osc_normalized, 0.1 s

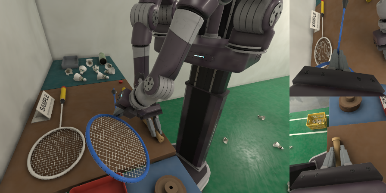R 318 30 18, 15 62 -77, 97 -24 0, 20. L 461 -37 160, 16 -70 -70, -67 44 -60, 6. Base. Camera 691 355 490, -58 -64 -50, -74 67 2

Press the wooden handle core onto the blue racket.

[-0.005, -0.021, 0.063, -0.001, 0.000, -0.007, 1.00, 0.000, 0.000, 0.000, 0.000, 0.000, 0.000, 0.99, 0.000, 0.000, 0.000]
